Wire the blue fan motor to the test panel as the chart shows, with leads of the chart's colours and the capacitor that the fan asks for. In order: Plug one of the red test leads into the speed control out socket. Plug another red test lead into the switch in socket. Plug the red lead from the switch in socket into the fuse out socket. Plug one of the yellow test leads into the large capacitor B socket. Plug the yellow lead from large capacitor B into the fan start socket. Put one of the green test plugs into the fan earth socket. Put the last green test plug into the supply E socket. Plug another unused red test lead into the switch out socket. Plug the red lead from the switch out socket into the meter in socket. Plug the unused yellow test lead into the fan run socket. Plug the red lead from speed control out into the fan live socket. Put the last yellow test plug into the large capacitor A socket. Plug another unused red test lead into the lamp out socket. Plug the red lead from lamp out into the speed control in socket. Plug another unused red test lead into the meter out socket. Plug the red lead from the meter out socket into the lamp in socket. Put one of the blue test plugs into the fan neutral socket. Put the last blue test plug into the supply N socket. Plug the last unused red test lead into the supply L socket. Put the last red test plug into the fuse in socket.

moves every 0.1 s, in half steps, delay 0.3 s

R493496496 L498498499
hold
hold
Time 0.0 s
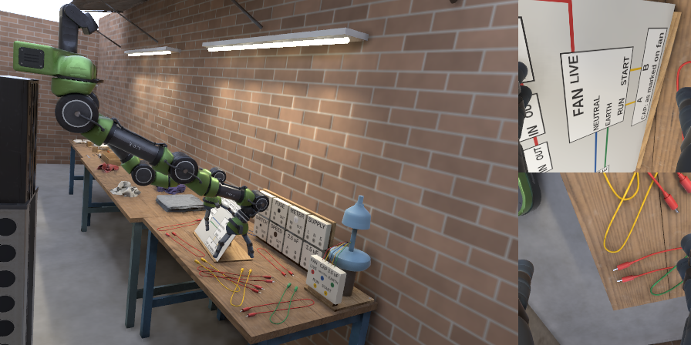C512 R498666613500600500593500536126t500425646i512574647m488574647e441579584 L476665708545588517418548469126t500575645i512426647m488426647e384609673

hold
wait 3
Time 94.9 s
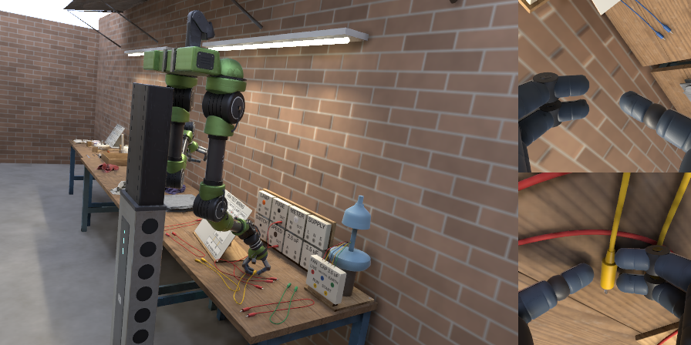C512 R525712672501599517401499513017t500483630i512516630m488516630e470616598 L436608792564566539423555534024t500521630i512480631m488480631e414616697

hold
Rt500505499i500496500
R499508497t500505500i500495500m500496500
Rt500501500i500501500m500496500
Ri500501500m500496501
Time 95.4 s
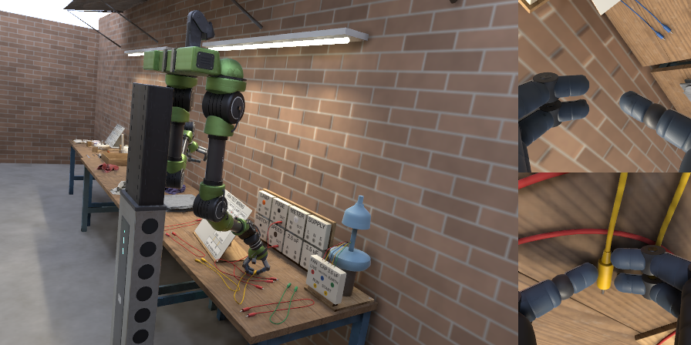C512 R525712672501599517401498513009t500487630i512512631m488514630e470616598 L436608792564566539423555534024t500521630i512480631m488480631e414616697

Rm500496501
Rt500510494i500493497m500495498
Rt500518487i500487493m500489493
Rt500524480i500481488m500484488
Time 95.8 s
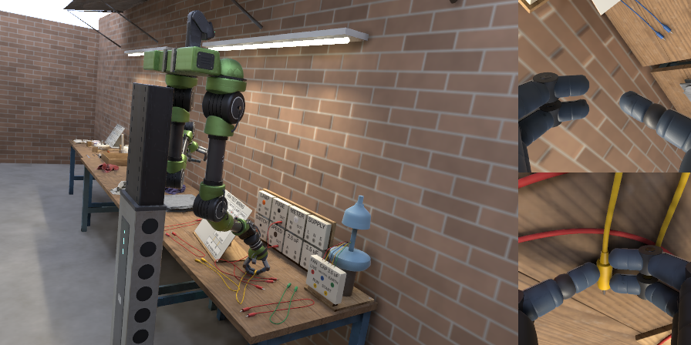C512 R525712672501598517401499513007t500487630i512512630m488510630e470616598 L437608792564566539423555534024t500521630i512480631m488480631e414616697

Rt500521482
Rt500519485
hold
hold
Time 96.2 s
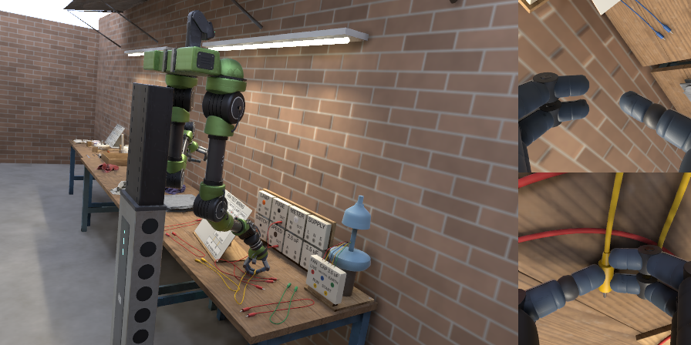C512 R525712672501598517401499513002t500492626i512511631m488511630e470616598 L437608792564566539423555534024t500521630i512480631m488480631e414616697

hold
hold
hold
R497500498
R498492499
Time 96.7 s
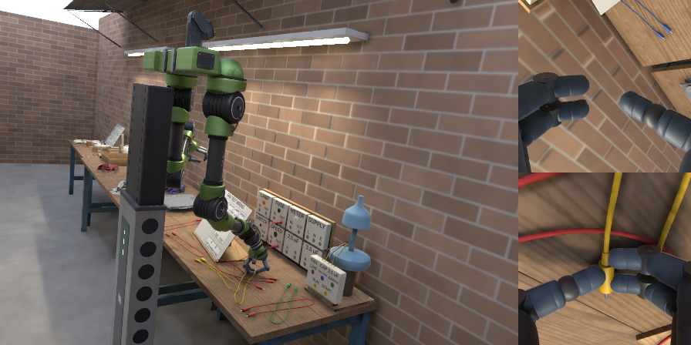C512 R525712672501598517401499513002t500492626i512511631m488511630e470616598 L437608792564566539423555534024t500521630i512480631m488480631e414616697

R498484499
R501472498500500496500
R511450505505504491500
R524430503510512487500
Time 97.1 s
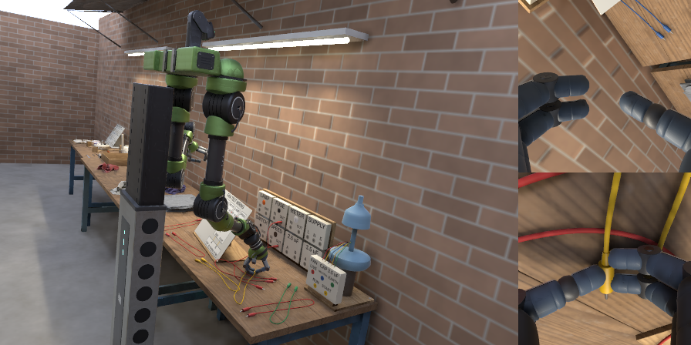C512 R525712672501599517401499513002t500492626i512511631m488511630e470616598 L437608792564566539423555533024t500521630i512480631m488480631e414616697

R540422480506528483500
R551428447501546479500
R556442417493558477500
R553454399489564477500
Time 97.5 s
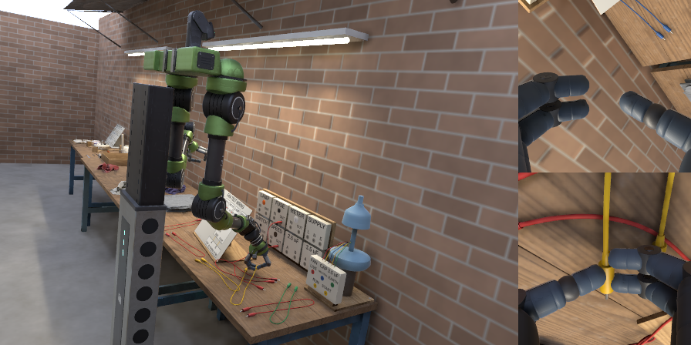C512 R527704672507598520402503517002t500492626i512511631m488511630e468616594 L437608792564566539423555533024t500521630i512480631m488480631e414616697

R548458391485566474500
R542458390486566473500
R533458408488556474500
R524462430492542479500
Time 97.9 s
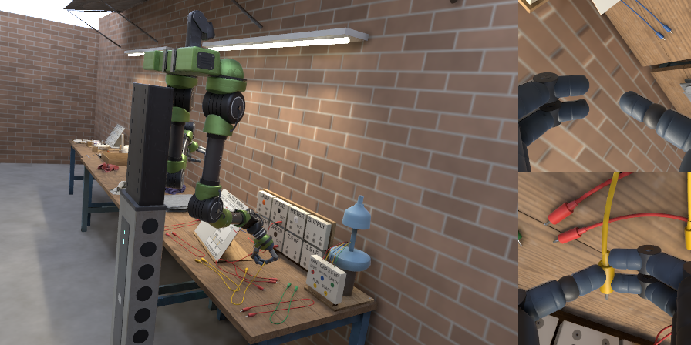C512 R537694660524596512413516546002t500492626i512511631m488511630e466615591 L437608792564566539423555534024t500521630i512480631m488480631e414616697

R514472459495526485500
hold
hold
hold
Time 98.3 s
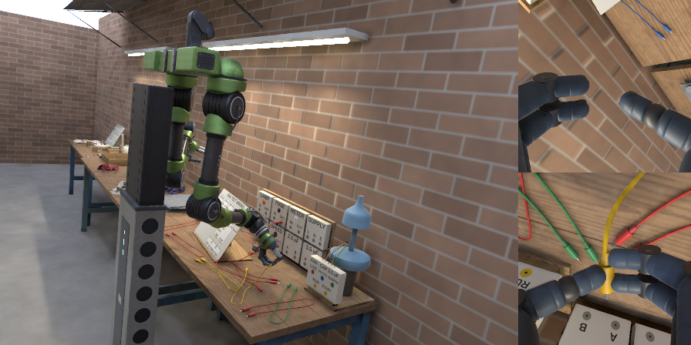C512 R543687645538592497433529569002t500492626i512511631m488511630e465615590 L437608792564566539423555534024t500521630i512480631m488480631e414616697

hold
R499500497
hold
B505502500
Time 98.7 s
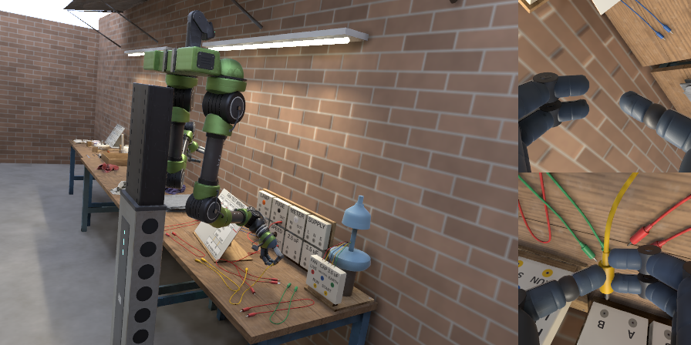C512 R543686643540592495437532571002t500492626i512511631m488511630e465615590 L437608792564566539423555533024t500521630i512480631m488480631e414616697

B516505500
B531510500
B542514500
B546515500
B542513500
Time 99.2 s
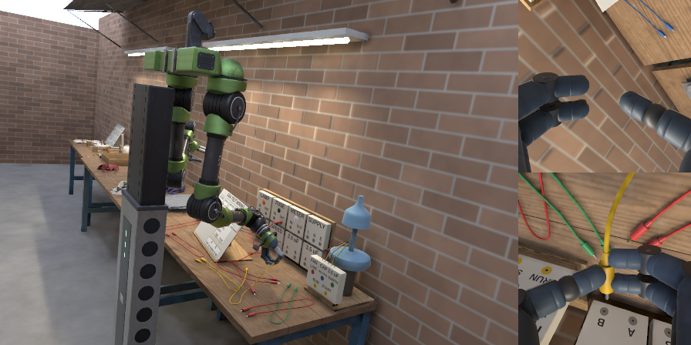C512 R546686647540591495437531571002t500492626i512511631m488511630e469615594 L439607795565565539424555534024t500521630i512480631m488480631e418616702

B531510500
B515505500
hold
hold
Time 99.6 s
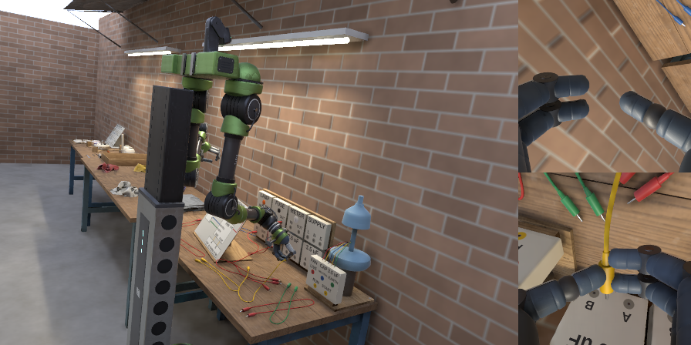C512 R561687664539592494436532570002t500492626i512511631m488511630e481615608 L454609813564567538423555533024t500521630i512480631m488480631e430616716

hold
hold
hold
hold
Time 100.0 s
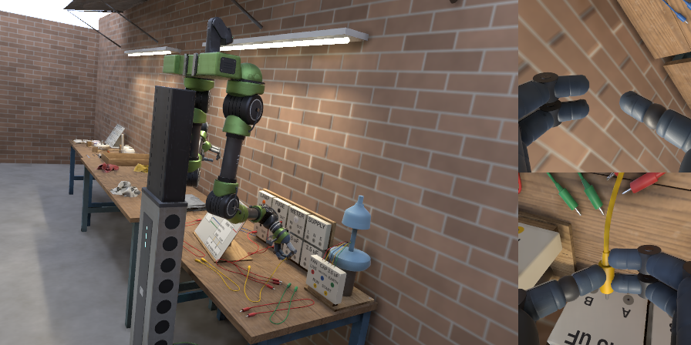C512 R558686661540591495437532571002t500492626i512511631m488511630e481615608 L451607809565565539424555534024t500521630i512480631m488480631e430616716

hold
hold
hold
hold
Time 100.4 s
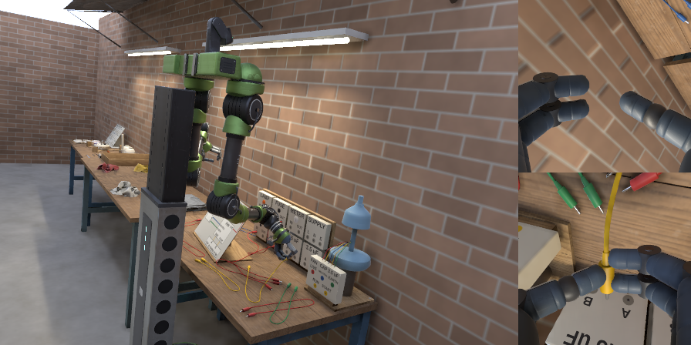C512 R560687663540592495436532570002t500492626i512511631m488511630e481615609 L454609812564566539423555533024t500521630i512480631m488480631e430616717

hold
hold
hold
hold
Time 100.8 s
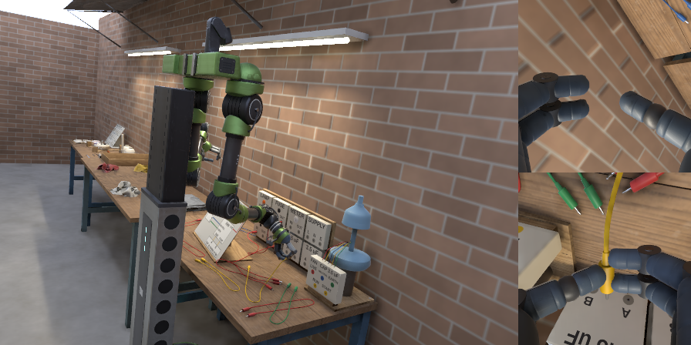C512 R559686662540592495437532571002t500492626i512511631m488511630e481615609 L453608811564566539423555534024t500521630i512480631m488480631e430616716

R518514502498504503500
R537530509494508506500
R558546529490510508500
R567554544486510510500
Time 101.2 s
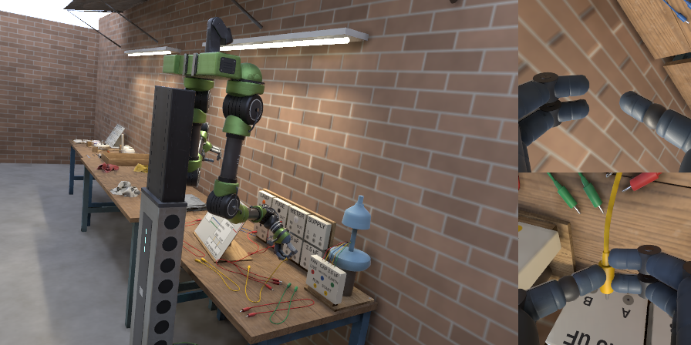C512 R560687663539592494437532571002t500492626i512511631m488511630e481615609 L453608811564566539423555533024t500521630i512480631m488480631e430616717

R574556541484510514500
R574552525483514516500
R565540498484516514500
R554526482488516512500
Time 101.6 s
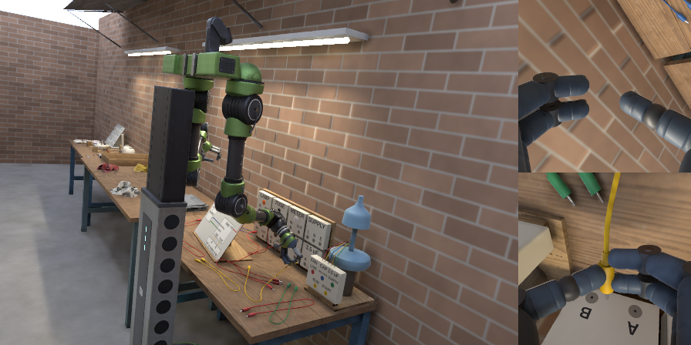C512 R570695668534593486439533572002t500492626i512511631m488511630e492616625 L453608811564566539423555533024t500521630i512480631m488480631e430616717

R533512478
R516504486496506502500
hold
hold
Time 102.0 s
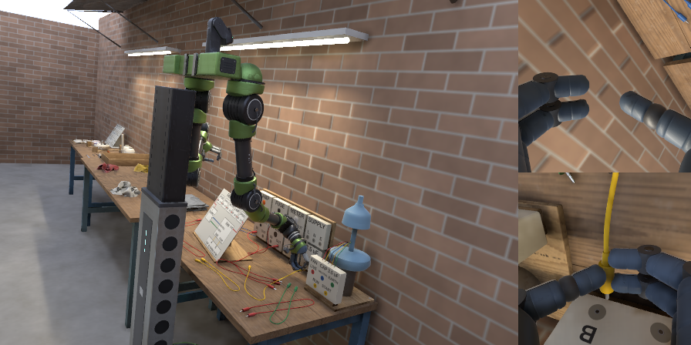C512 R580701667525594476443534574002t500492626i512511631m488511630e504613637 L453608811564566539423555533024t500521630i512480631m488480631e430616716

R498498499500500500500
hold
hold
L498498496
